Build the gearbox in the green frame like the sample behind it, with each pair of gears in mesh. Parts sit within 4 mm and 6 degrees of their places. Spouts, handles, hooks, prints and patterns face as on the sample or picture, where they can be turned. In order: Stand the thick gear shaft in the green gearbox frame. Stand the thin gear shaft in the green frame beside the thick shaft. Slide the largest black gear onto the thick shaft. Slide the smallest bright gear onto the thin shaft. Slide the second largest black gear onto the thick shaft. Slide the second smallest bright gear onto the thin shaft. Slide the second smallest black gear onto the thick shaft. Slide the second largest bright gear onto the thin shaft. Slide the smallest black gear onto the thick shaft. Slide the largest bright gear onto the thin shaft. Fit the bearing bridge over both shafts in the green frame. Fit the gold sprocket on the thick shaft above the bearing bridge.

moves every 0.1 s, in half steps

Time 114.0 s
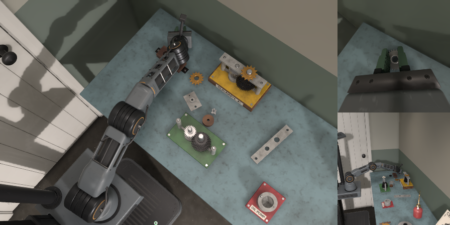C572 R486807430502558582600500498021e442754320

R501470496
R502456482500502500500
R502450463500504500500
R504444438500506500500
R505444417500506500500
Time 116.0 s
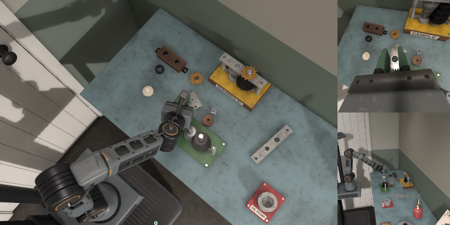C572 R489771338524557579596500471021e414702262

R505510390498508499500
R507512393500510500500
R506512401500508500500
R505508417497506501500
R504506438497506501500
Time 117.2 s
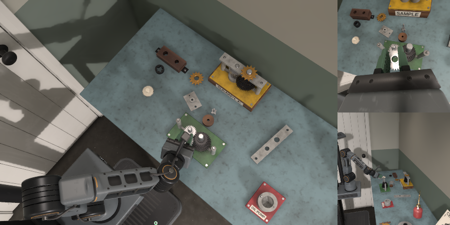C572 R490774309530557576593500463021e404701256

R506500515500502500500
R511500531502504501500
R513504549502506501500
R515508556502506501500
R513516544
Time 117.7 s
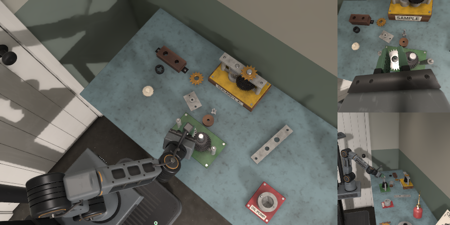C572 R492775318533557575592501460021e408702258

R507524523500504500500
R502526507
R500526500
R501528498
R501526498
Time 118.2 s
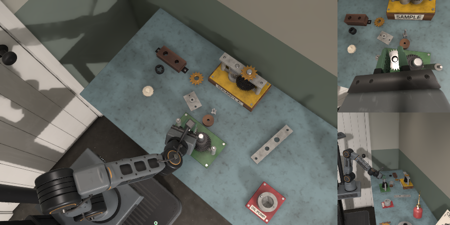C572 R493782321534557575591501458021e413702260

R501526498
R501524498
R500520500
R498514499
R498508499
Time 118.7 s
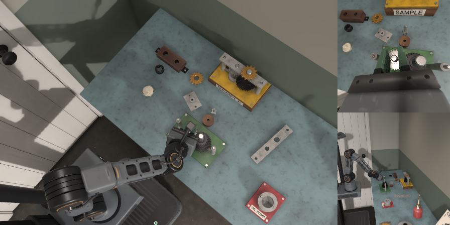C572 R494787321534556575591500458021e417703261

hold
hold
R500504500499500502510
R500500500
hold
hold
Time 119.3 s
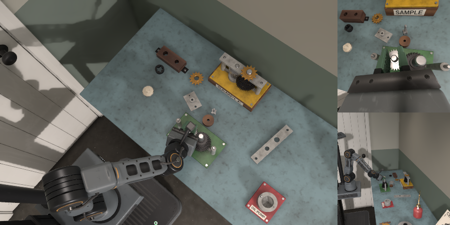C572 R494787320534557575591501458021e417703261

hold
hold
hold
R500498500
R499486497
R498472493
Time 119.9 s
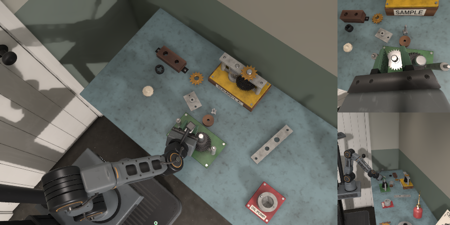C572 R493786320534557575591501458031e416702261

R504452487
R517440480501504498500
R549448479501510498500
R579466478500514500519
R601490477499518502500
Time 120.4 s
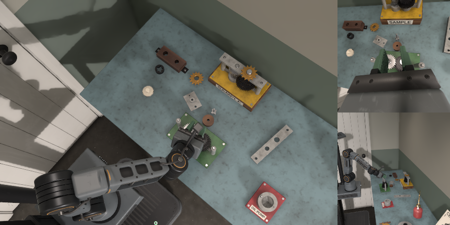C572 R503774316538557573588501453031e414702259

R605504476500520500500
R605518476498520499500
R604526478498518499500
R603534478501518498500
R601538477501520498500
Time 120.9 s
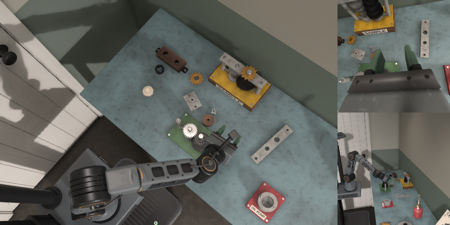C572 R530779310550557565579501439050e434707262

R599542476500520500500
R598544478500518500500
R593544481500516500500
R585540480501516498500
R566532484501514498500
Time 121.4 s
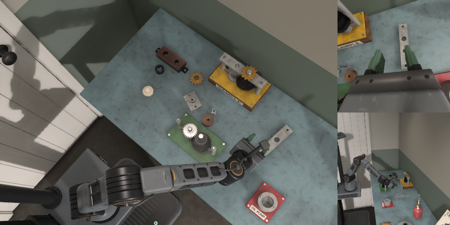C572 R555790304559557557569501428050e453719264

R550526489498510499500
R532516494498506499500
R518508498500504500500
R507502498
hold
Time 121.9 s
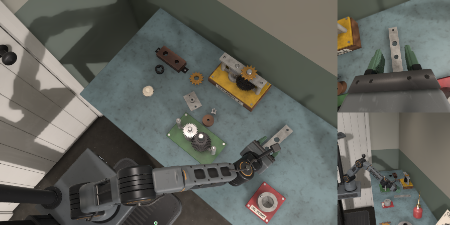C572 R563793302562558553565500424050e458724265

hold
hold
hold
R506510506
R514524515
R525544525
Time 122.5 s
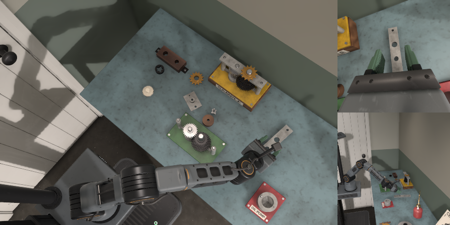C572 R565797304562558553565500424050e460725266

R532556530
R529556527
R521546520500500500490
R511528510
R505516504
